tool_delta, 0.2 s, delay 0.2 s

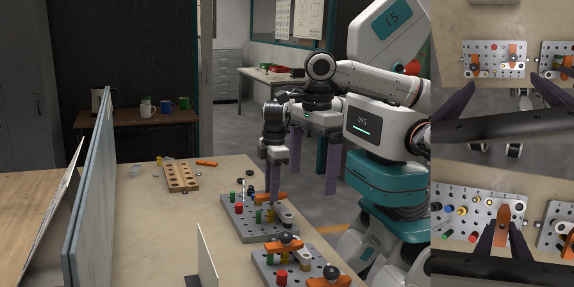R 170 508 1088, 0 100 0, 22 0 -98, 30. L 223 350 840, 0 100 0, -37 0 93, 128. Base. Camera 1476, 0 30 95, 100 0 0

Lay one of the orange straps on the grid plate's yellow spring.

R500500537500500500470 L500500500 B500500500
